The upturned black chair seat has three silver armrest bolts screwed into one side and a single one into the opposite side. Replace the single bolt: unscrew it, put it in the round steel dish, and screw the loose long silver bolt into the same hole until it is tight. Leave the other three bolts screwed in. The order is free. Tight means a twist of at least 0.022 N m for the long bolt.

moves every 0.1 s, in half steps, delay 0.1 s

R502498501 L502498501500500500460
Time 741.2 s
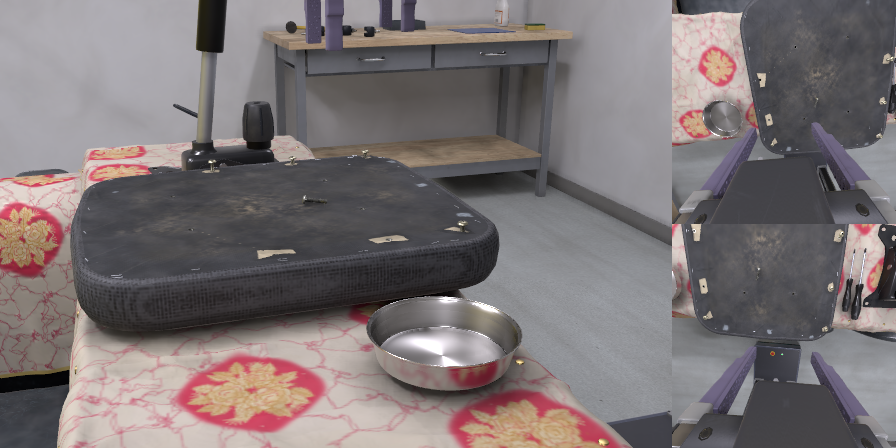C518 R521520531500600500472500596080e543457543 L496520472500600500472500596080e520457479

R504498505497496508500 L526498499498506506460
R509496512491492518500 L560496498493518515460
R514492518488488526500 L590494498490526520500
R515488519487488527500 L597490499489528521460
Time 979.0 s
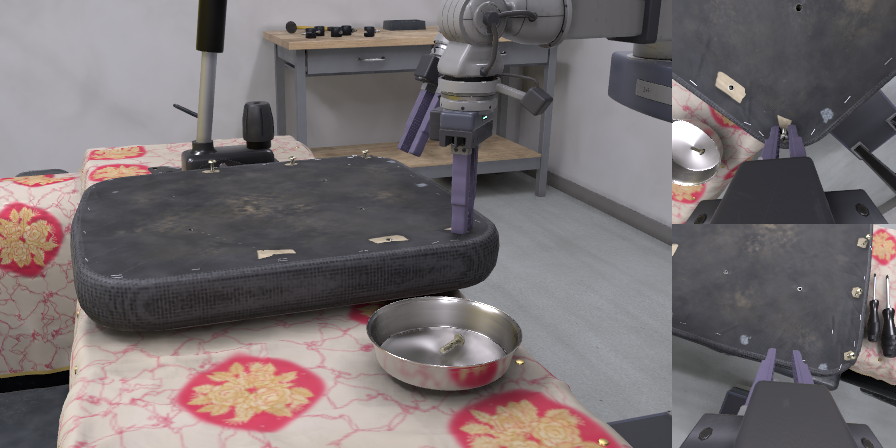C518 R527567539458588478453500588022e575511565 L537574469500600500563500578012e561511479

L502498501500616500500
L502498501500616500500
L502498501500616500500
L502498501499614502500
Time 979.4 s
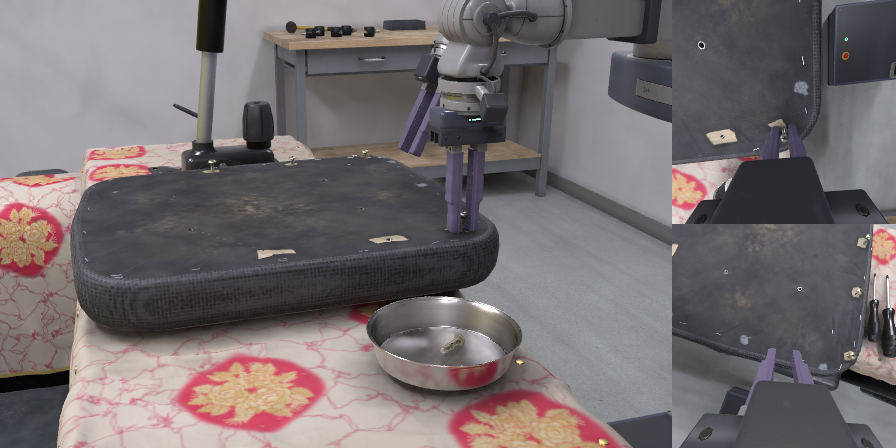C518 R527567539458588478453500588022e575511565 L538574469500600500600500506012e561511478

L502498501499616502500
L502498501500616500500
L502498501498608499500
L502498501500570500500
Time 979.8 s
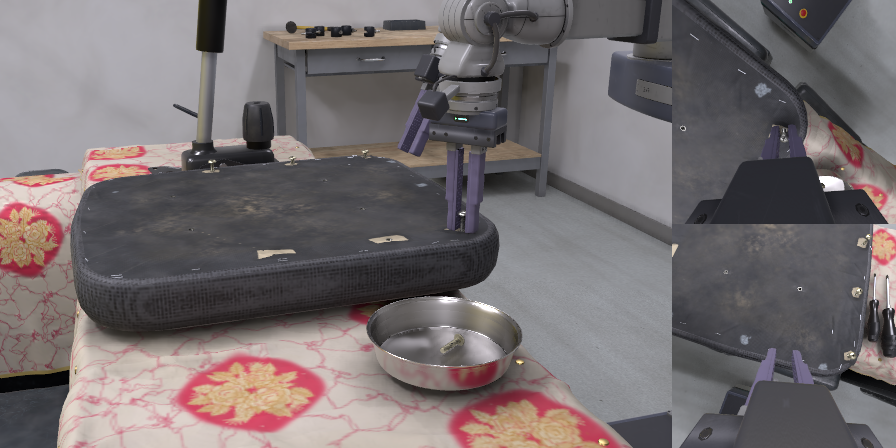C518 R527567539458588478453500588022e575511565 L538574469500600500572500431012e561511479

L502498501500528500500
hold
hold
L502498501500496500506
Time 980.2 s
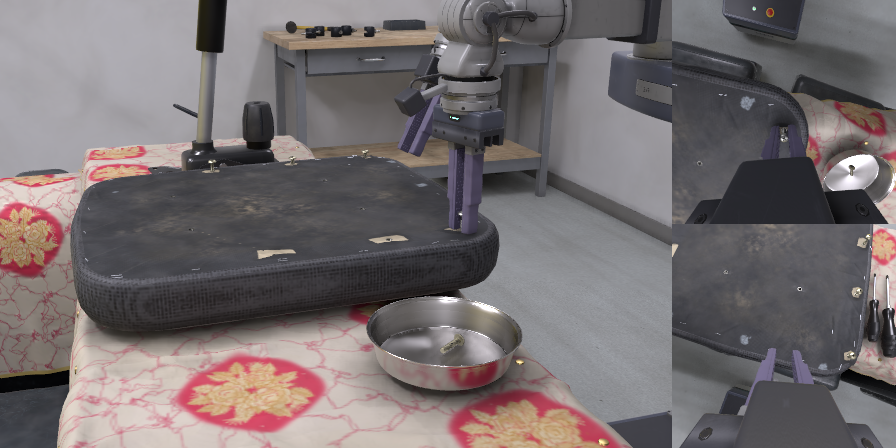C518 R527567539458588478453500588022e575511565 L538574469500600500555500417012e561511479

L502498501499488502500
L502498501499450502500
L502498501500410500500
L502498501500388500500
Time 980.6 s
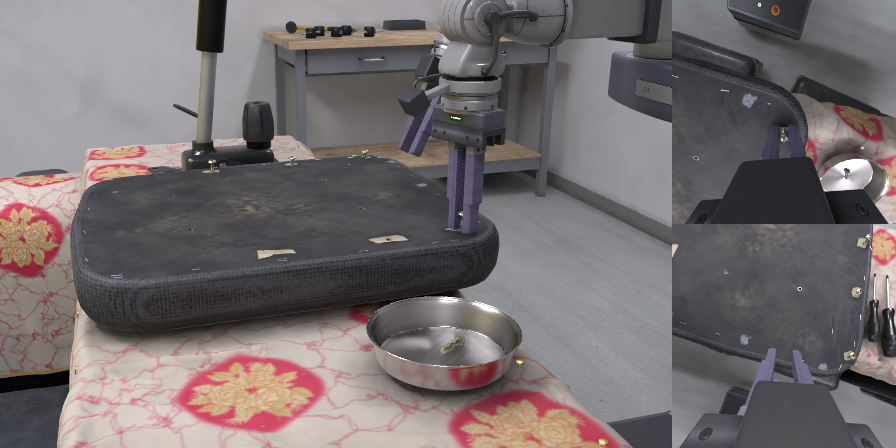C518 R527567539458588478453500588022e575511565 L538574469500600499573500432018e561511479

L500498500500384500500
L499498502502384501500
L500498500502384501500
L500498500500384500500
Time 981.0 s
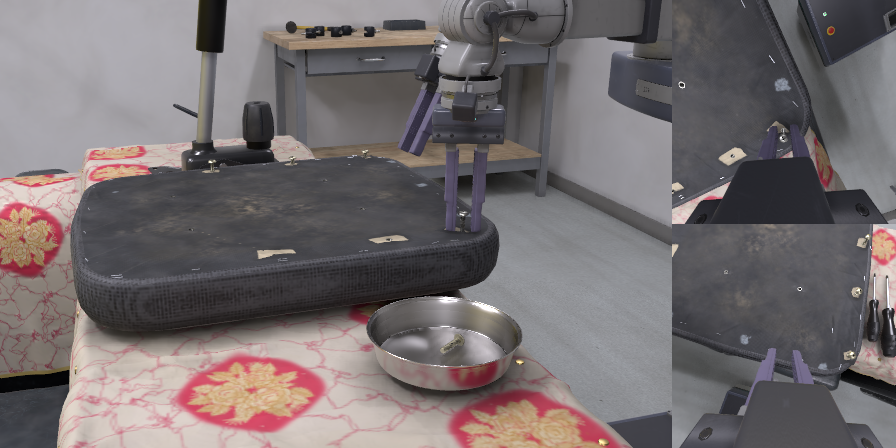C518 R527567539458588478453500588022e575511565 L538574469500600500600500509018e561511479

L500498500500384500500
L500498500500384500500
L502498501500386500500
L502498501500384500500
